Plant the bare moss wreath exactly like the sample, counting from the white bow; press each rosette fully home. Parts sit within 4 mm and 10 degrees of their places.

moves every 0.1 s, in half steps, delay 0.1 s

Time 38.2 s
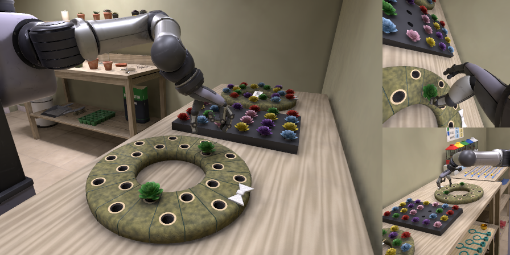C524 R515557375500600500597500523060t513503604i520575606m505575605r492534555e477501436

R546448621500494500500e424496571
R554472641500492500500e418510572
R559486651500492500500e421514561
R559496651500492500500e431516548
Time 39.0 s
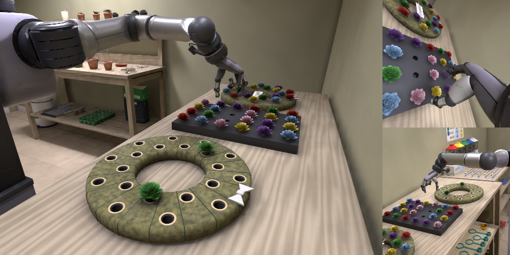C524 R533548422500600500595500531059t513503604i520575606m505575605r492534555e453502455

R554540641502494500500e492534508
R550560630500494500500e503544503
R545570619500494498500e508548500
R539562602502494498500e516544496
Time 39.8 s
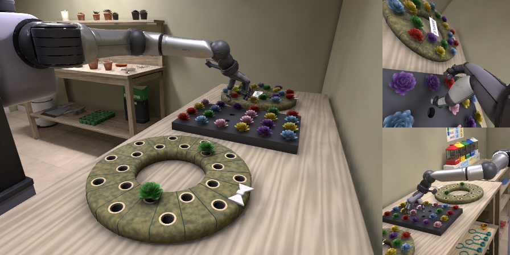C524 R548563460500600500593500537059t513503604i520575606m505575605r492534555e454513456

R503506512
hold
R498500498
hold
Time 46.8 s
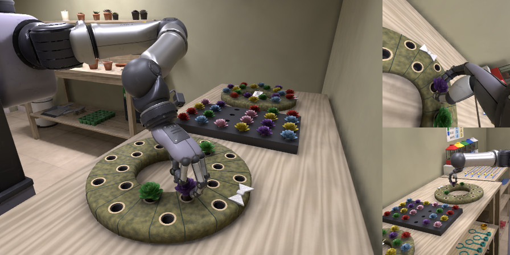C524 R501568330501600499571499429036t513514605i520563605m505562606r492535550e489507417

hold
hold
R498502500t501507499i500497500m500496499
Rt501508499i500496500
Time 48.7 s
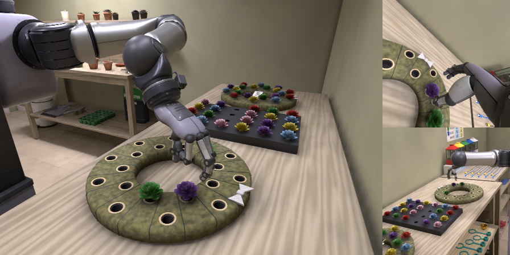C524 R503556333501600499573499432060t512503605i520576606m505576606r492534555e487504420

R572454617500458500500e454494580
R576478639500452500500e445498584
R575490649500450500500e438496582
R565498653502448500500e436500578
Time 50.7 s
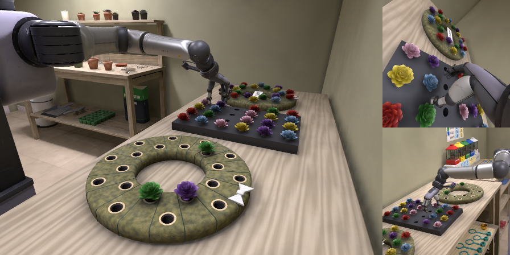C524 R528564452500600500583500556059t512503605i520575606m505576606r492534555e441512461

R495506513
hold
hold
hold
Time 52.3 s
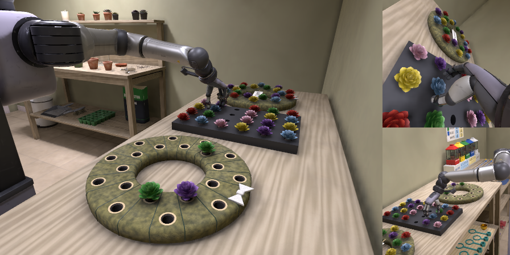C524 R527569455500600500581499559053t512506605i520572606m505572606r492534555e440514461

Rt500504500i500496500m500494500
Ri500496500m500494500
Rt500504500i500496500m500499500
Rt500499500i500495500m500499499
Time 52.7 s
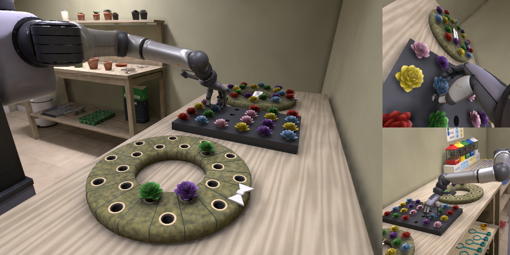C524 R527571455501600500581499559044t512509605i520568606m505566606r492534555e440515461

Ri500495500
Rt500501499i500499499m500498499
R498496498t501507499i500499499m500496499r500500499
R498482498t501509499i500497499m500495499r500500497
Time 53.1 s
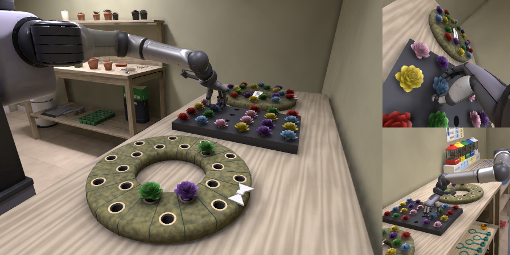C524 R527571455501600500581499559044t512508605i520565606m505565605r492534555e440515461

R498462498t500508500i500496500
R499438494i500495500m500495499e500474502
R500420484500502500500r500500498e503464497
R508412455500508500500r500500498e517460494
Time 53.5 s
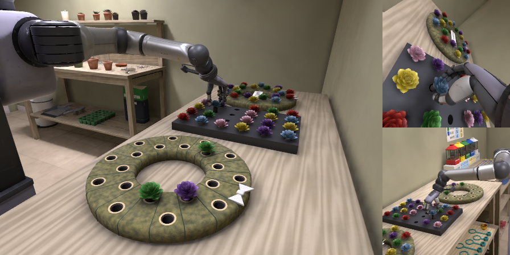C524 R527564455501600500581499559040t513511605i520564605m505564605r492534552e440512461

R515416421500516500500i499497499r500500498e530456489
R523436384500522500500e549468483
R523462357500528500500t500507499r500501498e564478475
R522484341500530500500e575488469
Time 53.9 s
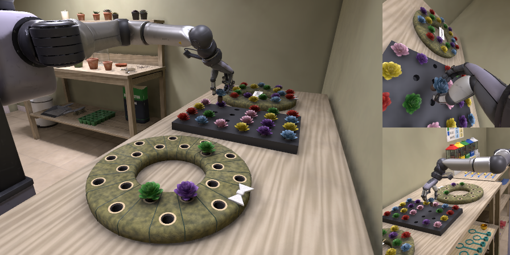C524 R530552444501600500585499552039t513511605i520563605m505563605r492534550e444506460

R514494335500532500500e576488464
R506498335500532500500e579490458
R497498334500532500500e579492451
R490498336500532500500t500507499i500496500m500495499r500501499e580498445
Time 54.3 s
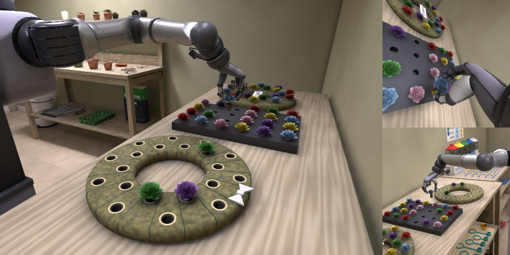C524 R533551413501600501594499534038t513512604i519563605m505563605r492535549e457503454

R483498336500532500500e579496439
R474498338500532500500e577496431
R465498338498532500500e574496426
R454498340498532500500e570498419
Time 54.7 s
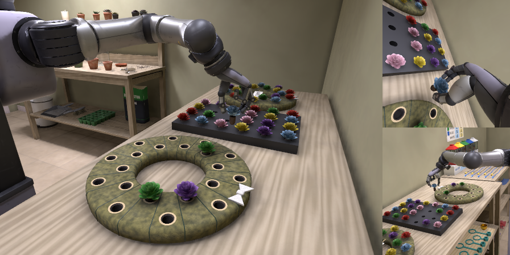C524 R530551384500600501599499515037t513513604i520562605m505562605r492536548e471502444

R446498342498532500500e567502413
R437498348500532500500e561502408
R430498352500532500500e556500401
R420502356500532500500e550502392
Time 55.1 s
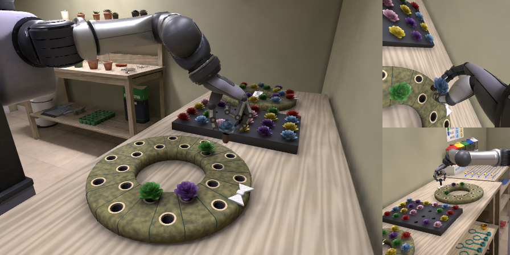C524 R521551357500600501600500496036t513513604i520562605m505562605r492536548e482502429

R413508360498530500500e543504390
R411514368498530500500e535508390
R412518381498528500500e526512389
R416518402500526500500
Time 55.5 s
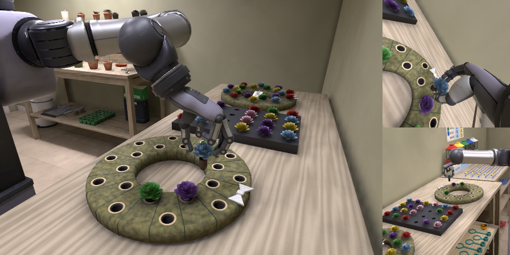C524 R507552333500600500598500478036t513513604i520562605m505561605r492536548e490503410

R427514420500522500500
R442510443500516500500
R458504460498510500500
R477504479498506500500
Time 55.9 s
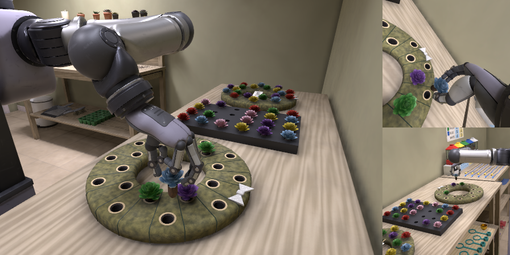C524 R495555319501600501594500466036t513513604i520561605m505561605r492536548e493504395

R490506492t499506500i500498500
hold
R498502502
Rt500508499i500497499m500495499
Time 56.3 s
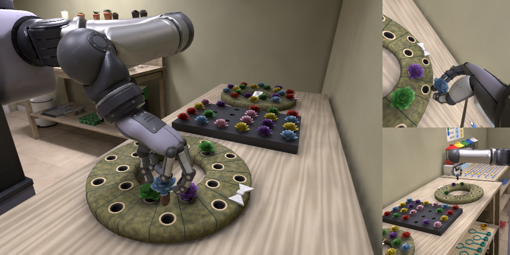C524 R493556317500600500593500464036t512513604i520562605m505561605r492536548e493505392

hold
hold
hold
hold
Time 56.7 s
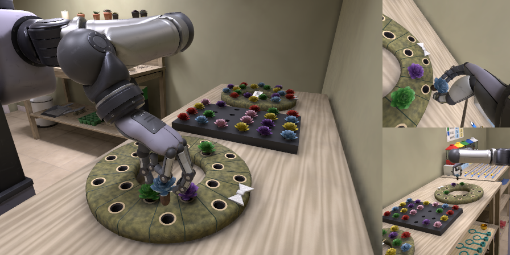C524 R493556317500600500593500464035t512513604i520561605m505561605r492536548e493505392

R499498504
hold
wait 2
R502516502e500514500
R507534503
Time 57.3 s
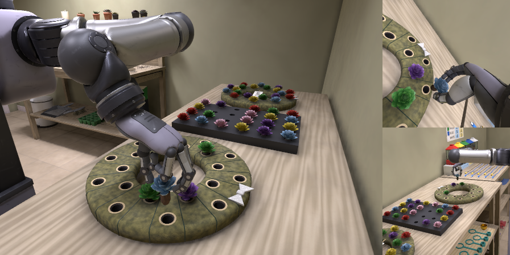C524 R493556317500600500593500464035t512514604i520561605m505561605r492536548e493505392

R507550503
R502550502
R498546502
R498538502
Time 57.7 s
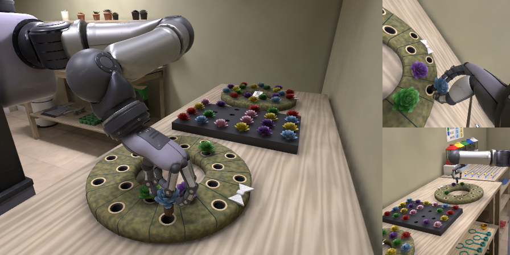C524 R494563317500600500593500464035t512513604i520561605m505561605r492536548e493507392

R498528502
R498520502
hold
hold
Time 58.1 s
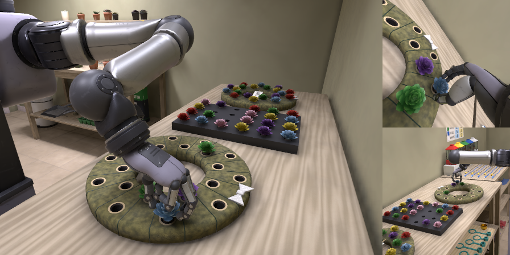C524 R494569317500600500593500464038t512511604i520562605m505562605r492536548e493507391

hold
Rt501508499i500497500m500496499
R498498502t500503500i500499500m500498500
R498496502t501500500i499500500m500501500
R500494502t500499500i500501500m500502500
R500494502t500498500i500503500m500503500
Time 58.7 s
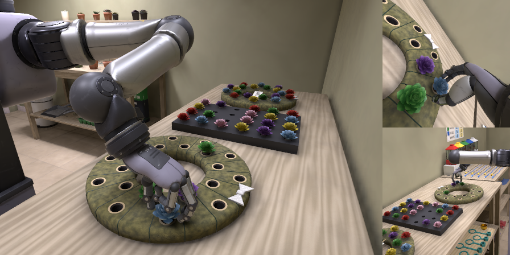C524 R494569317500600500593500464043t511508604i520564605m505564606r492536548e493507391

R498490500t500497500i500504500m500504500
R498482500t501492500i500510500m500510500r500499503
R498470502t501495500r500499504
R503450505500498500500t501498500r500499505
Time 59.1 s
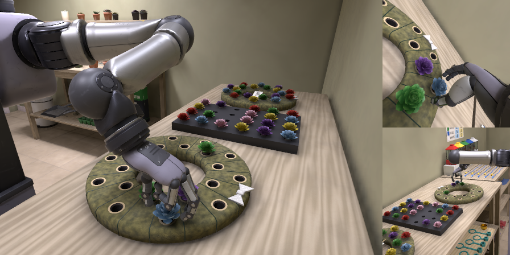C524 R494568317500600500593500464055t512503604i520571605m505571606r492535549e493507391

R508434510500496500500t501501500r500499505
R523420528500488500500
R542416548500480500500t500501500
R565430580500466500500r500500501
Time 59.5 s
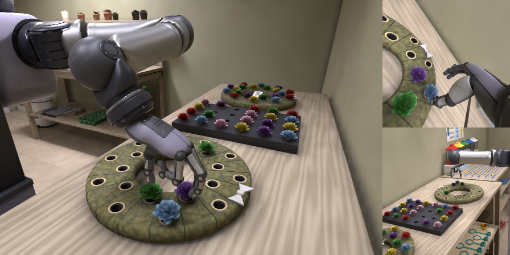C524 R497556320500600500595500468059t513503604i520575605m505575605r492534555e493506394

R581452607500456500500
R588476628500450498500
R589488638502446498500e476494596
R580496644502446500500e471500597
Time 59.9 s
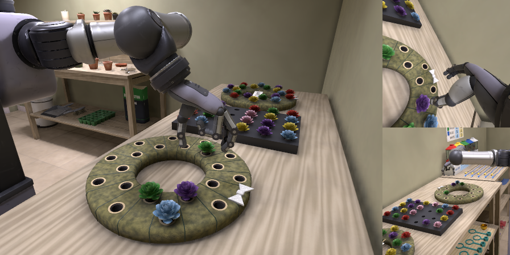C524 R510549338500600500600500493059t513503604i520575605m505575605r492534555e491504408

R572498648500444500500e465502592
R561500654500446500500e459498589
R552498658500446500500e454498586
R540498661502446500500e451500581
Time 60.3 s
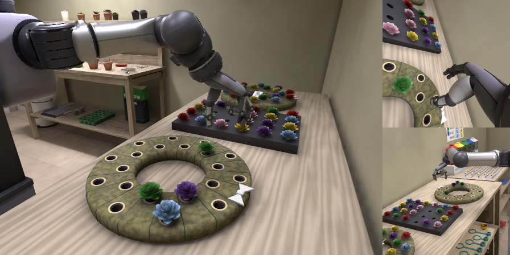C524 R523549363500600500597500526059t513503604i520575605m505575605r492534555e485504424

R532498661502444500500e447498575
R522498663502444500500e443498572
R513498665500446500500e438502569
R501498666500446500500e435504566
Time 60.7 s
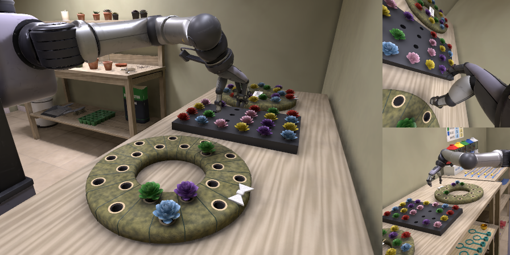C524 R528549388500600500585500552059t513503604i520575605m505575605r492534555e476504438

R490498666500446500500e430504563
R479498663502446500500e432504554
R471502662502446500500e428504551
R461518656502446500500e430510544
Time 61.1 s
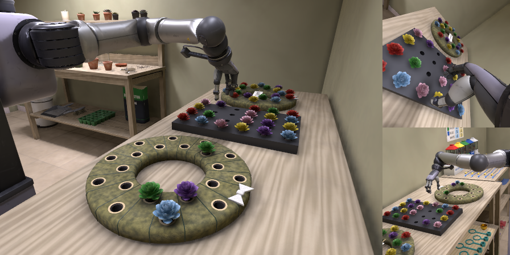C524 R527549420500600500561500579059t513503604i520575605m505575605r492534555e464505449

R456536649502448500500e431520540
R453556636502452500500e436532535
R452566622500456500500
R452562603500462500500
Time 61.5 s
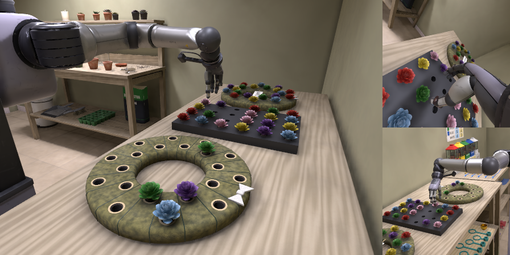C524 R520555446500600500534500594059t513503604i520575605m505575605r492534555e452508457

R456548588500468500500
R464528568502476500500
R472514549502482500500
R481508527
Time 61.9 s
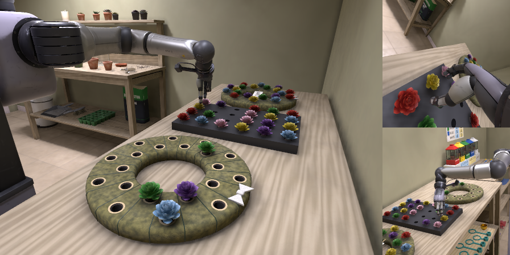C524 R513564460500600500516500599059t513503604i520575605m505575605r492534555e444512460

R490508512
Re498508500
hold
hold
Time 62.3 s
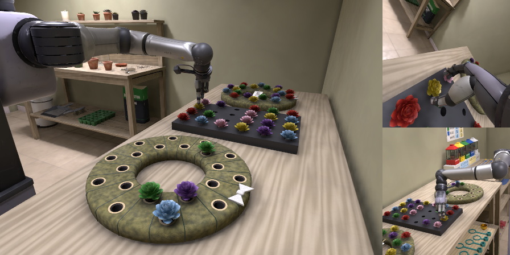C524 R512565463500600501513499599059t513503604i520575605m505575605r492534555e442512461

hold
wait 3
R495498497
hold
R495498497
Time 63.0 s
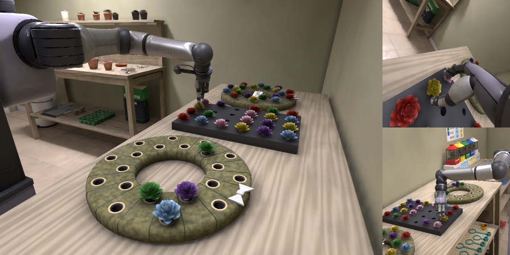C524 R512565463500600501514499599059t513503604i520575605m505575605r492534555e442513461

hold
hold
R496520499t500506500i500494500m500495500
R496538499
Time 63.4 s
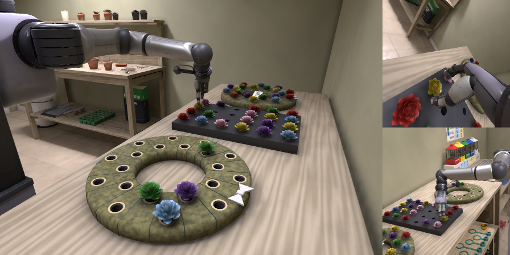C524 R512565462500600501513499599059t513503604i520575605m505575605r492534555e442513461

R496540499m500495500
R498524500t500505500i500495500m500495500
Rt500505500i500495500m500495500
Rt500505500i500495500m500495500
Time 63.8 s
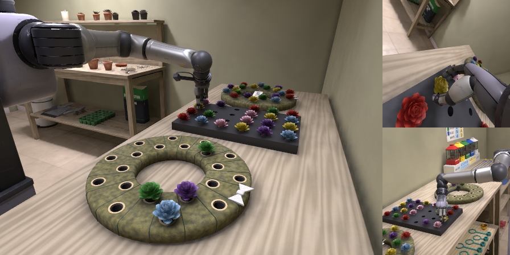C524 R512571463500600501513499599045t513510604i520568605m505568606r492534555e442515460

Rt500499500i499500500m500495500
Rt500503500i499499500m500498499
Rt501508500i499497500m500497499r500500498
R496496499m500498499
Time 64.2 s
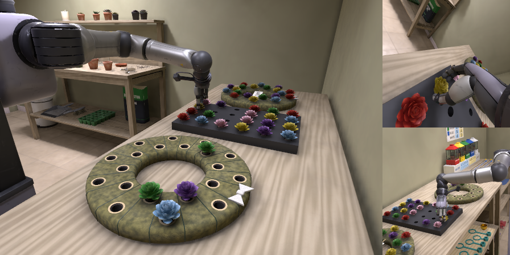C524 R512571463500600501513499599043t513510604i520566605m505566605r492534555e442515460

R496480499t500508499i500496499m500497499r500500497e498500500
R498460498i500495499m500496499
R501436494500502500500r500500498
R506418482500508500500i500496500r500500498
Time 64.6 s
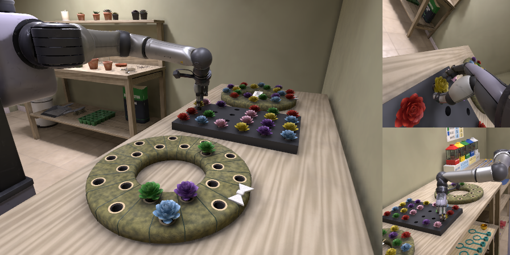C524 R511567462500600501514499599040t513513604i520565605m505565605r492534552e442515461

R517412457500524500500e509458496
R528418432500538500500r500500498e519462492
R535442410500550500500e524474490
R538464397500556500500e530484489
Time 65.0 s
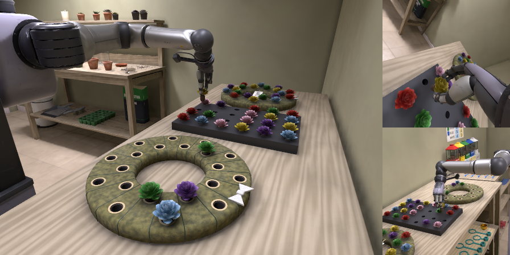C524 R515554455500600501528499596039t513513604i520565605m505565605r492534550e443508460

R537484389500558500500t500507500i500496500m500496500r500501499e538492485
R532494388500558500500e536494486
R528498387500558500500e539498483
R524498388498560498500e535502484
